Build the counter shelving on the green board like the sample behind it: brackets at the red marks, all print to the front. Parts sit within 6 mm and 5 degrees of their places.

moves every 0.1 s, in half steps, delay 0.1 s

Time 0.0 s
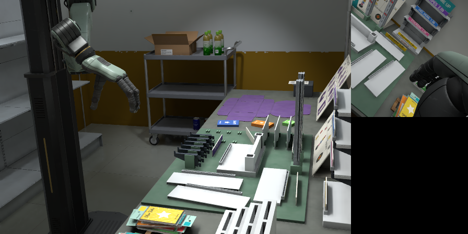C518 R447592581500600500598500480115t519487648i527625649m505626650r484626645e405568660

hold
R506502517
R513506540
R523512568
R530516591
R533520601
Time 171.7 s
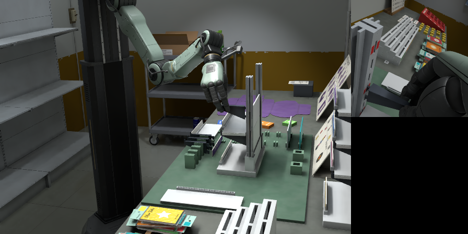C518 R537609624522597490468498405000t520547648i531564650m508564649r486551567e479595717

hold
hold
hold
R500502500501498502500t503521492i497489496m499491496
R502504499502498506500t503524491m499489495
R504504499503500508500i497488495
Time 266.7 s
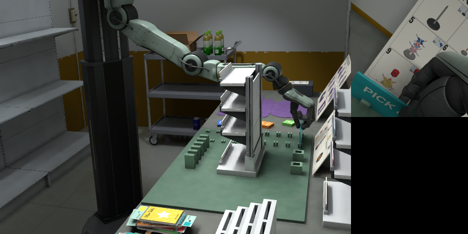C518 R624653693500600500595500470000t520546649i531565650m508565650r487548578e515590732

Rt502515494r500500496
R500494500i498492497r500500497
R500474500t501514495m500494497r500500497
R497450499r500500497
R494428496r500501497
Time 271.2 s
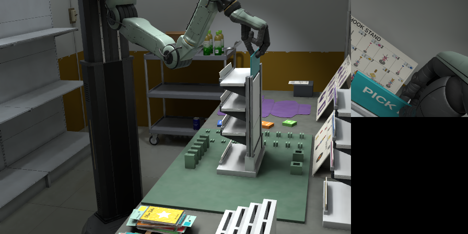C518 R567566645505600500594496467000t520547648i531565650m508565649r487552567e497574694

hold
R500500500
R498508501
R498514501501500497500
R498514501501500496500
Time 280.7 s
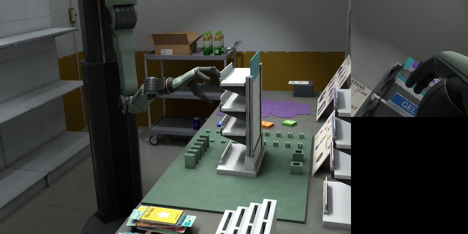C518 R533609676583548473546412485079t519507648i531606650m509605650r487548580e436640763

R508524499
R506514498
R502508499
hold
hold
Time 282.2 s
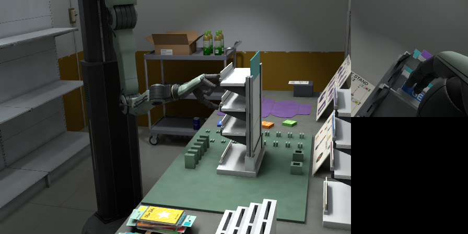C518 R538613674583549473546413485079t519507648i531606650m509605650r487548580e438640761

hold
hold
hold
hold
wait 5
R498500501
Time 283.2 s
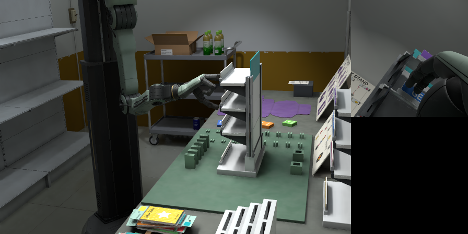C518 R538613674583549473546413485079t519507648i531606650m509605650r487548580e438640761

hold
R498500501
hold
R498500501
hold
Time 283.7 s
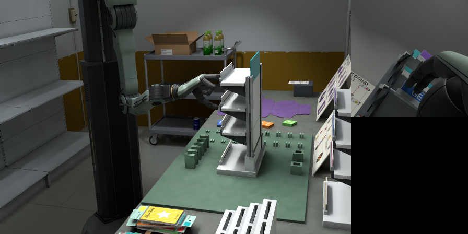C518 R537613674583548473546413485079t519507648i531606650m509605650r487548580e437640762

R498500501
R496500501
R494500500
R494500500
R496500501
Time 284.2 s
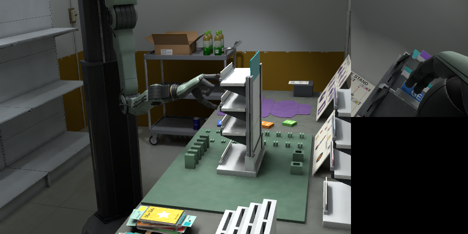C518 R536613675583548473546413485079t519507648i531606650m509605650r487548580e437640762

hold
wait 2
R498500501
R485500505
R473504509
R485516505499498498500
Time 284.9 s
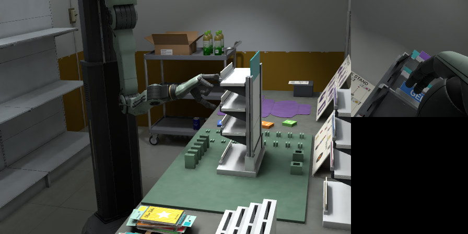C518 R534613675583549473546413485079t519507648i531606650m509605650r487548580e436640764

R503530501
R511550496
R509562497
R504560501
R503552501
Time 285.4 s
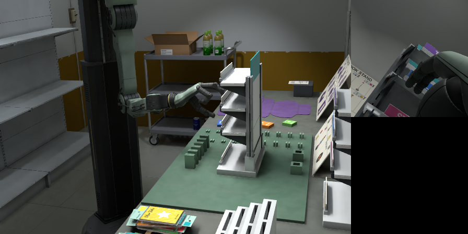C518 R534627676584548474545412486079t519507648i531606650m509605650r487548580e435640767

R500542500
R499534498
R500524500
R500516500
R500508500
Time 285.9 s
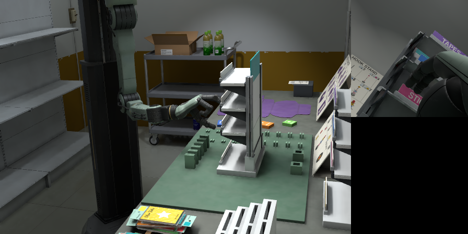C518 R534635675584548474545412486079t519507648i531606650m509605650r487548580e434640767

hold
hold
hold
R508498497
R515498495501498502500
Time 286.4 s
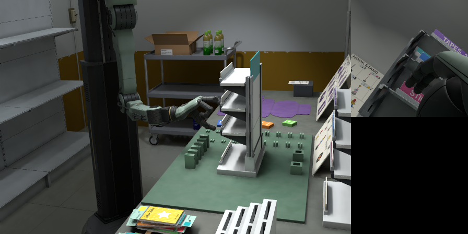C518 R535635675584548474546412486079t519507648i531606650m509605650r487548580e435640767

R515500493
R511500494
R506500498
hold
hold
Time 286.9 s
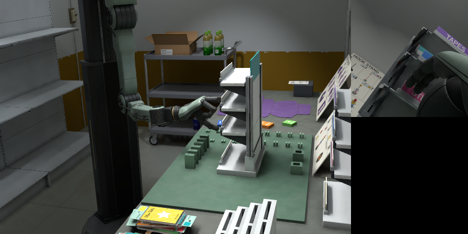C518 R537635674584549475546413486079t519507648i531606650m509605650r487548580e436640765

hold
hold
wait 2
R502500499
hold
hold
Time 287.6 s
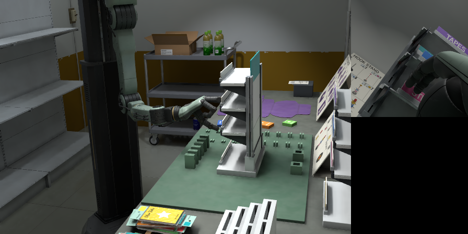C518 R538635674584549475546413486079t519507648i531606650m509605650r487548580e436640764

hold
hold
hold
hold
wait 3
R498498501
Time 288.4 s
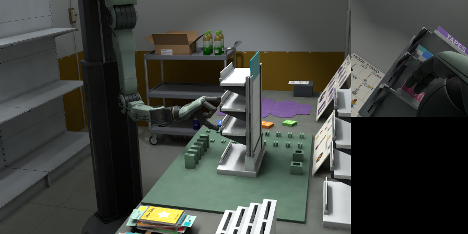C518 R538635674584549475546413486079t519507648i531606650m509605650r487548580e436640764

hold
R498500501
hold
R498500501
hold
R498500501
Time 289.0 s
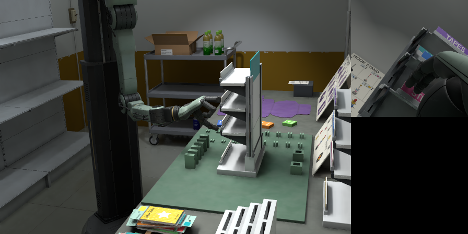C518 R537635674584549475546413486079t519507648i531606650m509605650r487548580e436640765

R496500501
R494500502
R494500502
hold
hold
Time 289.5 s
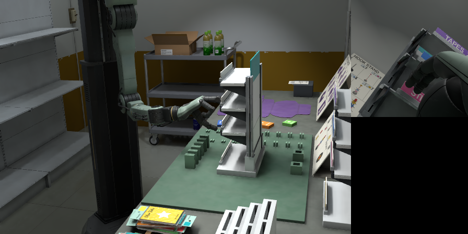C518 R536635675584549475546413486079t519507648i531606650m509605650r487548580e435640766

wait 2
R496500501t500505500i500497500m499498500
R478500503501500502500t500508500i500493500m499495500
R460500505502502506500t500511500i500490500m500492500
R453504497504502511500t500511500i500490500m500490500
R456508483506500519500t500511500i500490500m500489500
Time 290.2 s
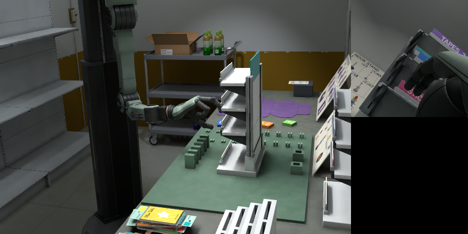C518 R527636675580554475552416484056t519520648i531594650m508595650r487548580e434640769

R482522464509500527500t500509500i500489500m500489500
R509536451509500528500t500508500i500489500m500489500
R523544448509500528500t500508500i500489500m500489500
R522548453508502529500t500508500i500496500m500495500
R517546463507502527500t500502500i500496500m500495500
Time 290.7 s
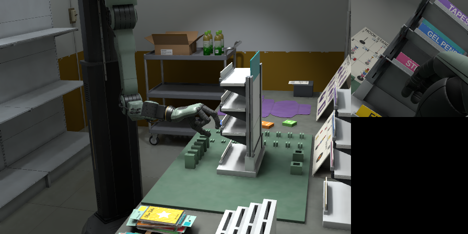C518 R529647663565574480570432478030t520531649i531580650m508581650r487548580e439639756

R513540470506502523500t500503500
R511534475504502518500t500501500i500499500m500499500
R508528480504500513500t500507499i499497500m500497499r500500498
R506520487503500509500t500501500i500499500m500499500r500500501
R504512492501502508500t500503500i500499500m500498500r500500499
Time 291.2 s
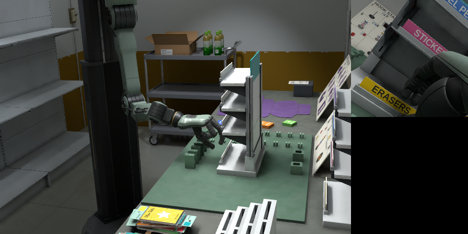C518 R531657657551584484580446474022t520536648i531577650m508577649r487548579e443638747

Rt500498500m500501500r500500501
R500500500t500499500m500501500
hold
hold
R517500494
R533500491500498500500
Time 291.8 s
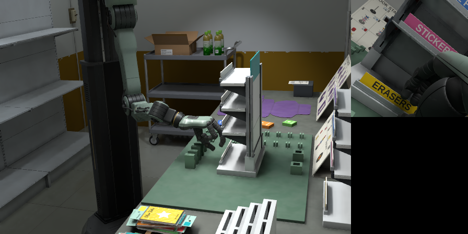C518 R531657656550585483581447474023t519535648i531577650m508578649r487548580e444638746

R537502490
R532504489
R517508494
R502510499
R494508502
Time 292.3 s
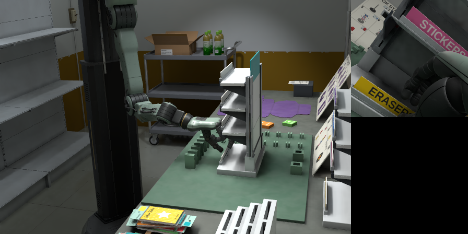C518 R539659654550585484581447474023t519535648i531577650m508578650r487548580e446636743

R492504503
R494500502
R494500502
hold
hold
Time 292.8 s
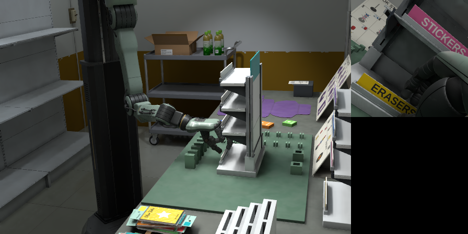C518 R537660654550585484581447474023t519535648i531577650m508578650r487548580e446637744

R502496499
R502492499
R502488499
R498488501
R491492503
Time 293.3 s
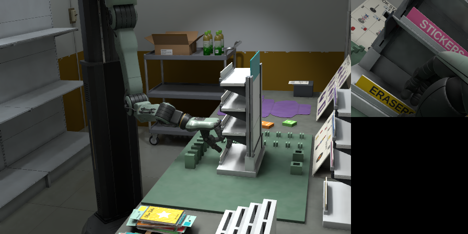C518 R538657654550585484581447474023t519535648i531577650m508578650r487548580e446637743

R481498506
R473500509
R470500510
R478500505
hold
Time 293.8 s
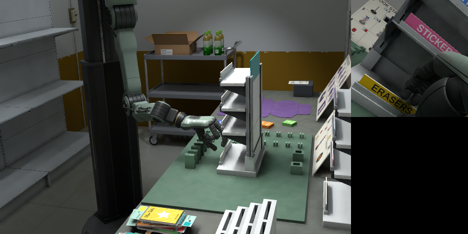C518 R531657656550585484581447474023t519535648i531577650m508578650r487548580e443638747

hold
hold
R484496509
R472486516t500497500i500503500m500502500
R484464522t500494500i500506500m500506500
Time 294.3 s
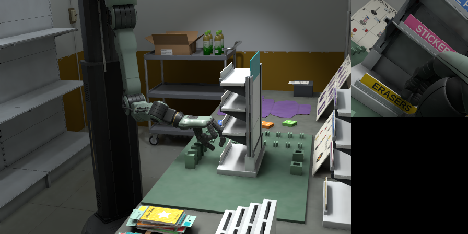C518 R529656658550585484581447474023t519535648i531577650m508578650r487548580e442638749

R501444527t500491500i500509500m500509500
R501440529t500489500i500510500m500510500
R485446526t500489500i500511500m500511500
R454468520t500490500i500509500m500509500
R426492512
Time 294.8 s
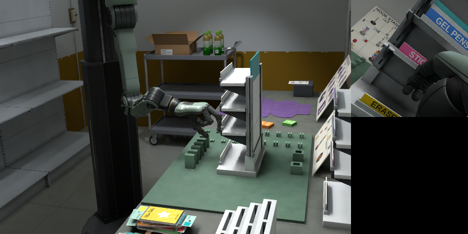C518 R525642665550585483581447474052t519521648i531592650m508592650r487548580e440639753

R417508509
R418514506
R428514505
R440512503
R451508504
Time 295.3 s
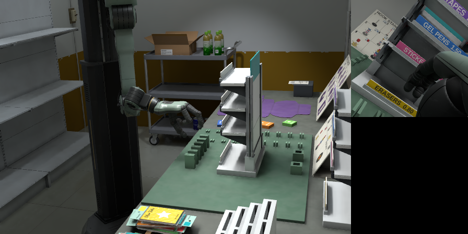C518 R504644667551585484581447474060t519516648i531595650m508596650r487548580e435640760

R461508502
R471506501
R482504502
R492502501
hold
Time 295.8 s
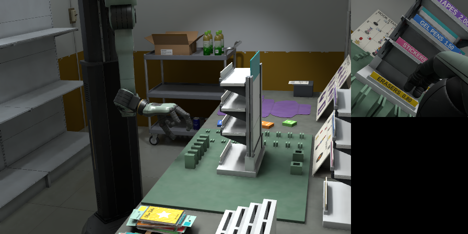C518 R495646668551585484581447474060t519516648i531595650m508596650r487548580e435640762

hold
hold
hold
hold
hold
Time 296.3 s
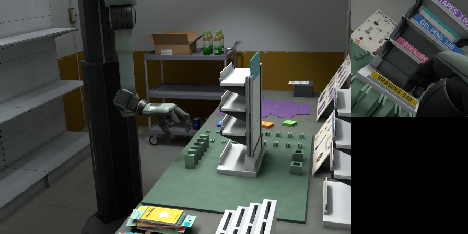C518 R495646668550585484581447474060t519516648i531595650m508596650r487548580e435640761

hold
hold
hold
hold
hold
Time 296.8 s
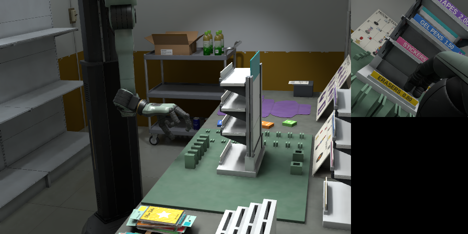C518 R495646668550585484581447474060t519516648i531595650m508596650r487548580e435640761

done
